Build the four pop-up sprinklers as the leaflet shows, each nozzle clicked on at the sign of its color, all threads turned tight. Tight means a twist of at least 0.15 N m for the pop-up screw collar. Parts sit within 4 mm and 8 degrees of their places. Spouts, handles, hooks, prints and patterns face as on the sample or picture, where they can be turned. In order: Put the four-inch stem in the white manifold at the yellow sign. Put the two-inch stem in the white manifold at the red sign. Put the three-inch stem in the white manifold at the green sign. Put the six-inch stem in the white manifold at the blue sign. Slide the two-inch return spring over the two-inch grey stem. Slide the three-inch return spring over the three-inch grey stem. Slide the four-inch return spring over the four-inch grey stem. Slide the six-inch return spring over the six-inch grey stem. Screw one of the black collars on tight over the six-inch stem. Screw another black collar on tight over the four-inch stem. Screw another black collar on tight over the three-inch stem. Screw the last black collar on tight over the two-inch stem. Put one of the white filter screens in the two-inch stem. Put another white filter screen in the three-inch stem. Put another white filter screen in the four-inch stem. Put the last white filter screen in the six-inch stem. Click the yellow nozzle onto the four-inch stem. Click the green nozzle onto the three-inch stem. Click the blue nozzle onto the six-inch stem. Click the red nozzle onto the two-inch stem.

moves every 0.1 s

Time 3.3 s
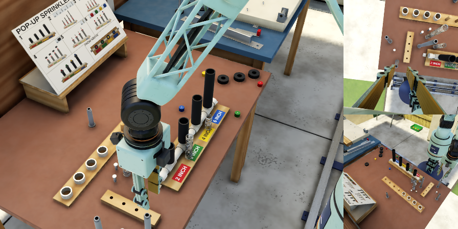C544 R484727404501600502546498589045e553545406

R495520486
R499511495
R499505499
R500501500
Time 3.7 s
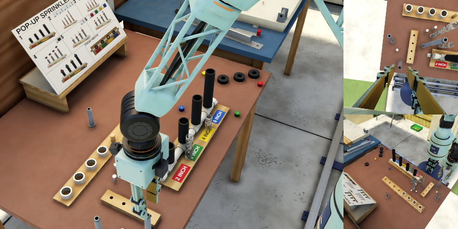C544 R483731401500600501546499589045e548548404

hold
hold
R499504499
R499510497
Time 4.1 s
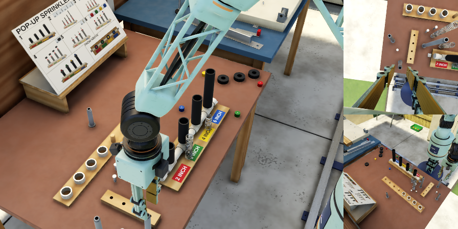C544 R483732401500600500546500589045e548548404

R499516497
R499520499
R500520500
R500516500
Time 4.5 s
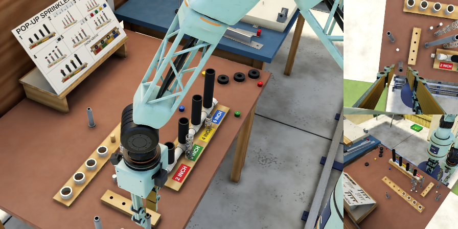C544 R483741401500600500546500589045e542553403

R500508500
R500503500
hold
R501500500500500500471
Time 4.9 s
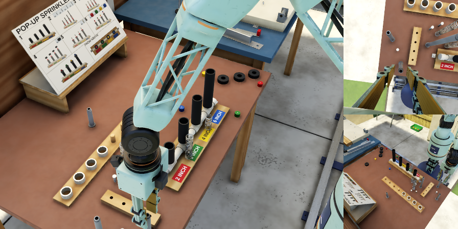C544 R483742401500600500546500589045e540554403

hold
R500500500
hold
hold
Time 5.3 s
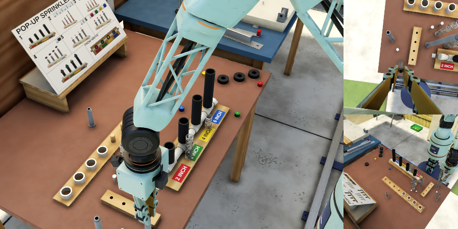C544 R483742401500600500546500589018e540554403

hold
hold
R500500500500500500497
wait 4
R500489501
R501478505500501500500
R506469516
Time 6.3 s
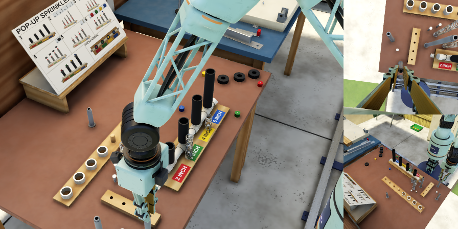C544 R483737401500600500547500588018e544552404

R510466527
R513467536
R514471541
R514475544
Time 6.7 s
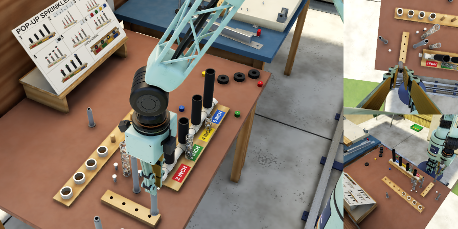C544 R488723416499600499547501588018e557542413

R516477546
R517479547
R517481547
R516481547
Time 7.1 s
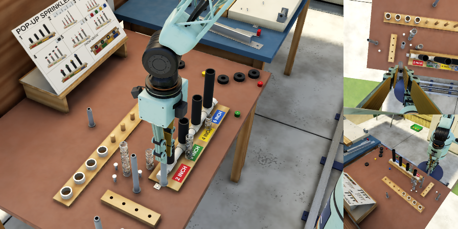C544 R495713436499600499547502588018e568536424

R516482548
R516483549
R518484549
R517485549
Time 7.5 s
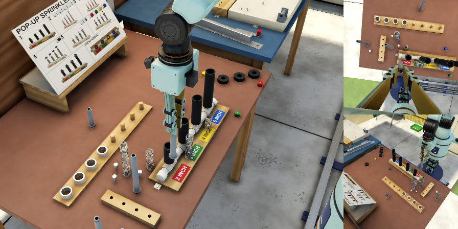C544 R502706457499600498547502588018e577533433

R517485549
R517486549
R517486549
R517485549
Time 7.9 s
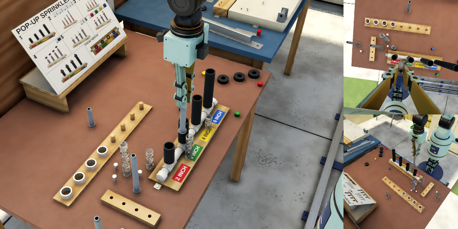C544 R510699479499600498547502588018e585531441

R518485549
R517486550
R517487549
R516490548
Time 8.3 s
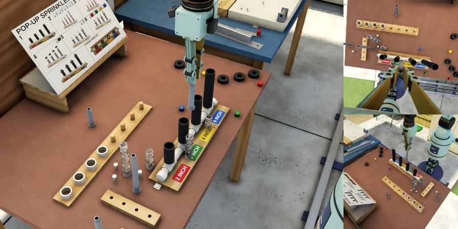C544 R517692500499600498547502588018e591530449

R515493544
R511501533
R507508521
R502512510
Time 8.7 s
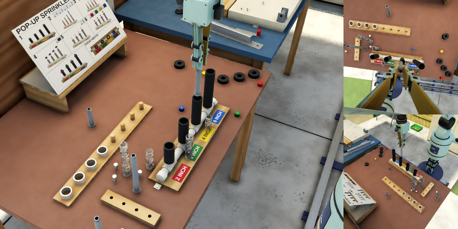C544 R523692515499600498547502588018e592532456

R500513503
R500508500
hold
R500500500
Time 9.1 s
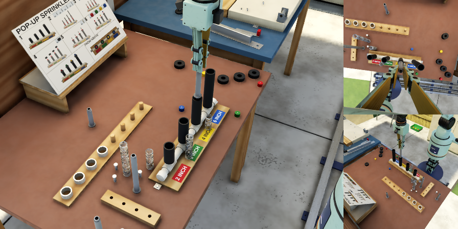C544 R523695516500600500547500588018e590533458

hold
R500501500
R500505500
R500510500
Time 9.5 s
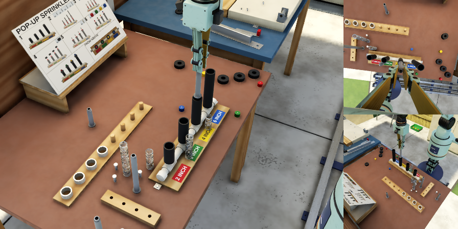C544 R523696516500600500547500588018e589533458

R500515500
R500520499
R500530500
R500538500
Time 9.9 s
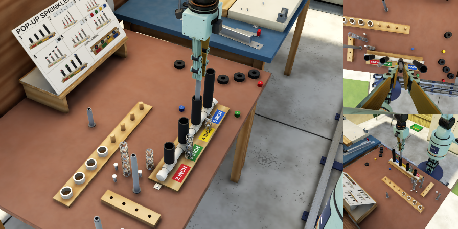C544 R523706515500600500547500588018e585537462

R500542500
R500540500
R500532500
R500523500
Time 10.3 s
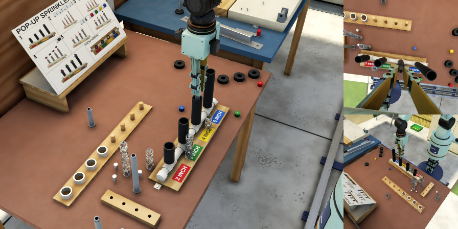C544 R523723516501600500547500588018e576544469

R500514500
R500508500
hold
R500500500500500500521
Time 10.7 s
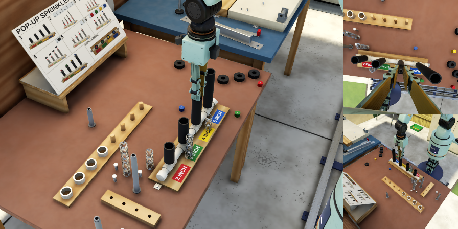C544 R523727515500600500547500588018e574546471

hold
hold
hold
hold
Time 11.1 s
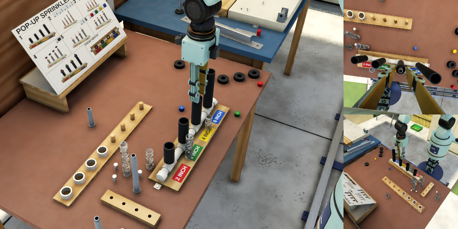C544 R523727516500600500547500588039e574546471

hold
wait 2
R500490500500500500506
R499480500501499501500
R496478499
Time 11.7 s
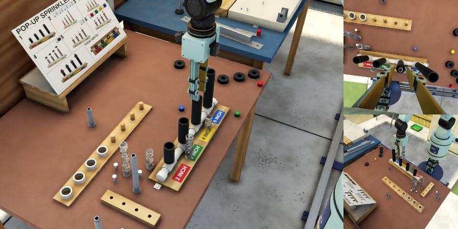C544 R522723516500600501546500589045e576544469

R490484500500500500500
R475493503
R463499503
R453506504
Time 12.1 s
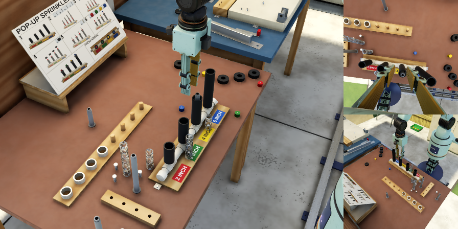C544 R512719516500600501546500589045e573545467

R449508504
R447511505
R447513504
R448512504
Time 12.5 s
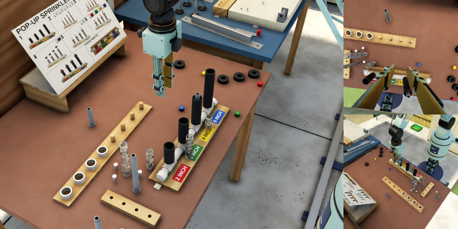C544 R490723518501600500547499589045e558556470

R447512504
R447513505
R448513505
R448513505
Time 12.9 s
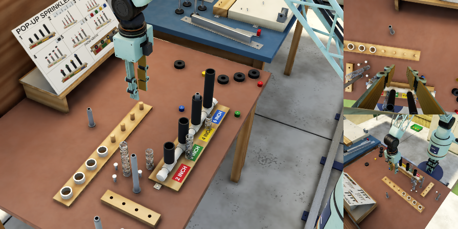C544 R467728520502600500547499589045e543569472

R448513504
R447515504
R448515505
R448517505
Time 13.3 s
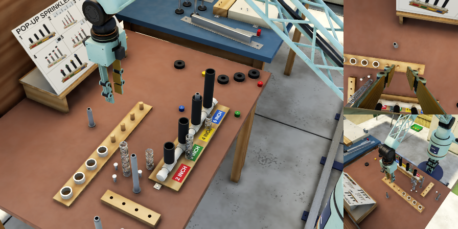C544 R444733521502600500546499589045e529585473

R449518505
R453521504
R459523503
R473521503
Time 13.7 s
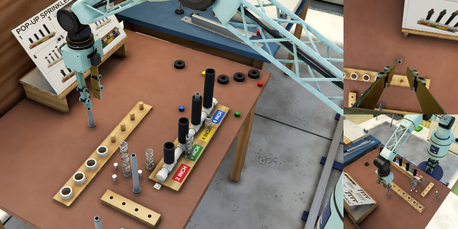C544 R424742523502600500546499589045e517605475

R487516503
R496507502
R499503501
hold
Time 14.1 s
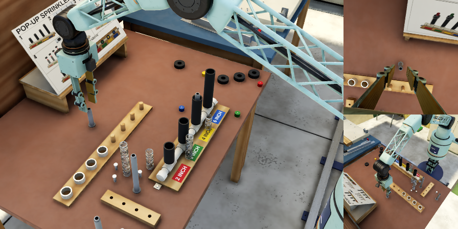C544 R420746523500600500546500589045e514610475

hold
R499508500
R500517500
R500520500
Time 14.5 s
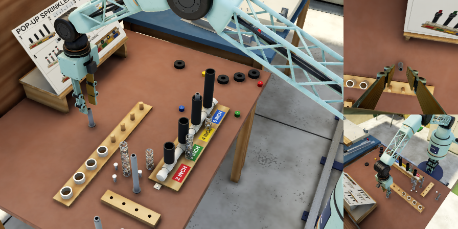C544 R420750523500600500546500589045e514611476

R500514500
R500507500
R500503500
hold
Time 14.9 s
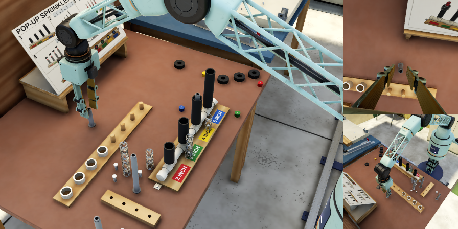C544 R420754523500600501546500589045e513613476

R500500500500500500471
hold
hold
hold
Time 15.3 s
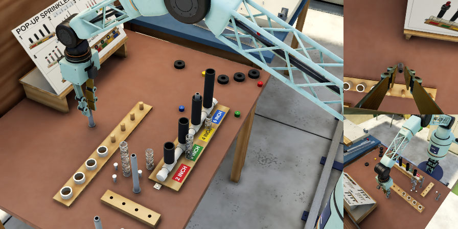C544 R420754523500600500546500589020e513613476

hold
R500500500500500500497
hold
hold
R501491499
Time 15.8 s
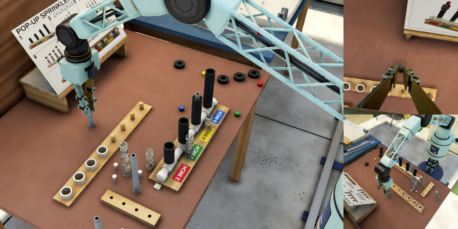C544 R420754523500600500546500589018e513613476

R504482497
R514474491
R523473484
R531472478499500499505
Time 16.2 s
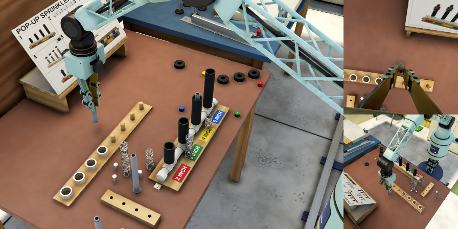C544 R427743518498600501546500589019e518600473

R535474475
R538477473
R539477472499500497507
R538479472
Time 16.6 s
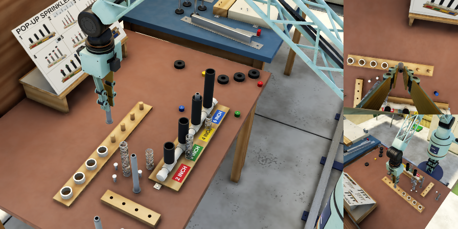C544 R444733506498600502547500589018e530579465

R538481472
R539483472
R540483472
R540484471
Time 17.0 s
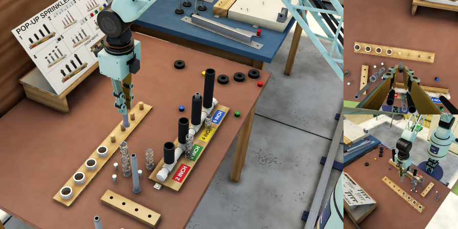C544 R461725494498600502547499589018e541563457

R539484471
R539485471
R540485471
R540485471
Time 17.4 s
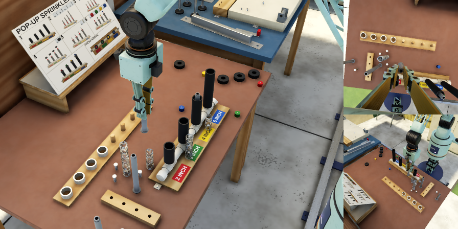C544 R479718481498600502546499589018e554550449

R539486471
R537490472
R534494475
R525501482
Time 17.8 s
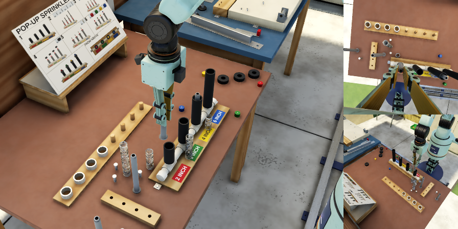C544 R495714470498600502546499589018e566540441

R515508489
R505514496
R501513499499500499500
R500508501
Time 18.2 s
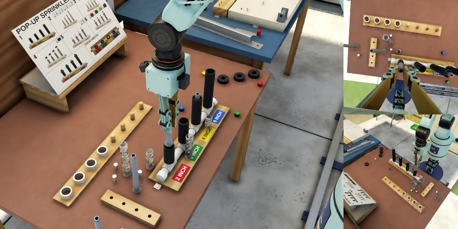C544 R497719468500600500546500589018e565541441

R500502500
hold
hold
R500505500
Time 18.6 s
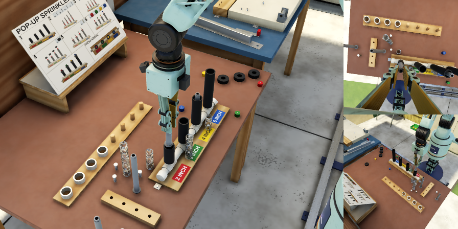C544 R497720468500600500546500589018e564541441

R500510500
R499515501
R500518500
R500526500
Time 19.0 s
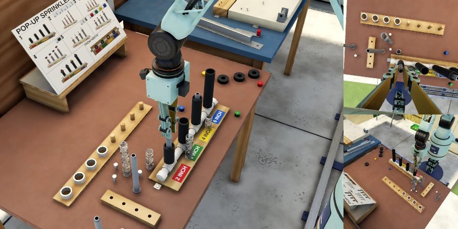C544 R497727468500600500546500589018e560544443

R500531500
R500528500
R500520500
R500512500
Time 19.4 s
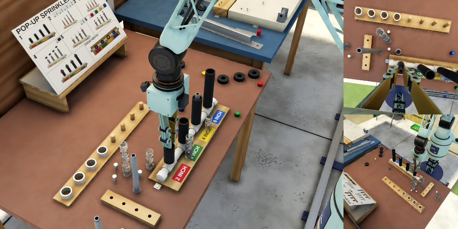C544 R497738468500600500546500589018e552551446

R500507500
R500503500
R500502500500500500521
hold
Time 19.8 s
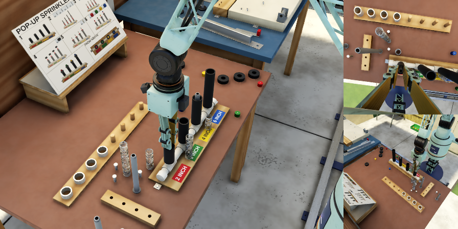C544 R497739468500600500546500589018e551551446

hold
hold
hold
hold
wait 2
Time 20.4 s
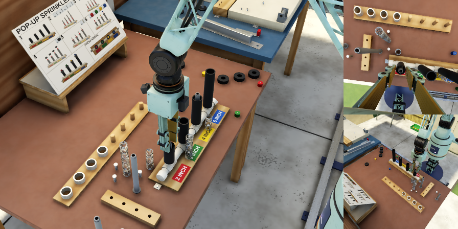C544 R497739468500600500546500589039e551552447

R500490500500500500506
R500480500
R499476497
R494479492
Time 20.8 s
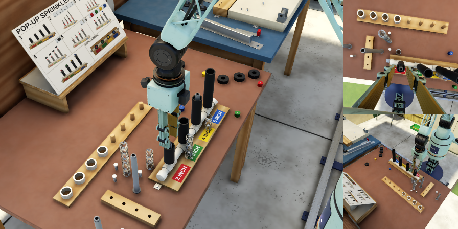C544 R497732468500600500546500589045e556548444

R487481481
R480482470
R474485463
R472489461
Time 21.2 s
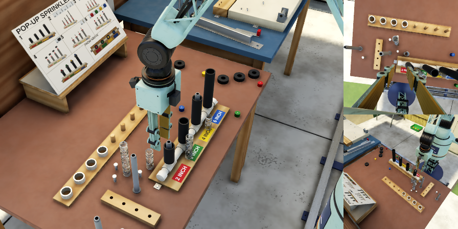C544 R489724456500600501547499589045e556545435

R471492460
R471495459
R470498459
R469500459
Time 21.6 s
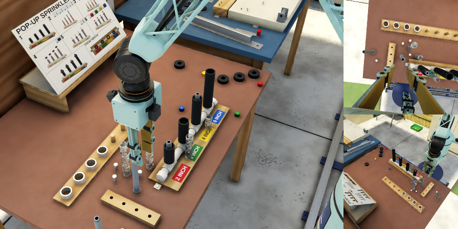C544 R476722438501600502547498589045e551547424

R468503460
R469506460
R469511461
R469515463
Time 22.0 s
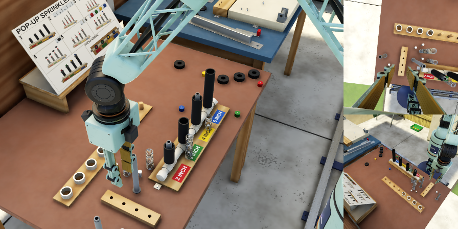C544 R463724420501600502547498588045e542553415

R468519465
R469522466
R473525470
R477526476
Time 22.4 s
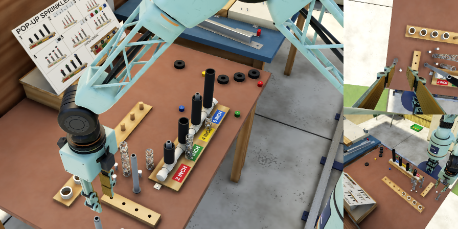C544 R450733405502600501546498589045e530564406

R486522485
R494516494
R498508499
hold
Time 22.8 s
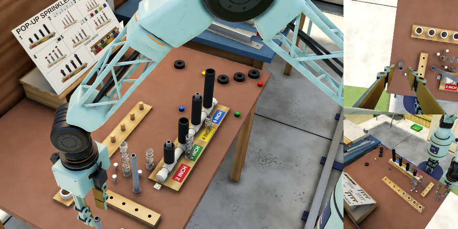C544 R446740401501600501546499589045e525569404

hold
hold
R500509501
R500518501
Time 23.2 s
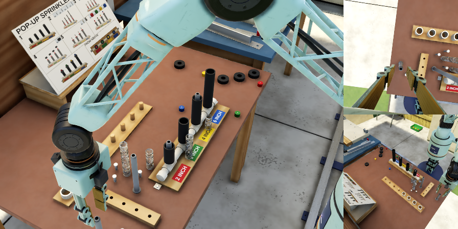C544 R446741401500600500546500589045e525570404

R500520500
R501514500
R501506500
R500503500
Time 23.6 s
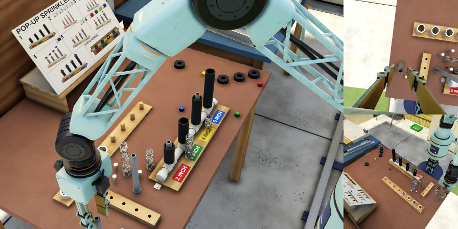C544 R446748401500600500546500589045e522573404

hold
R500500500500500500471
hold
hold
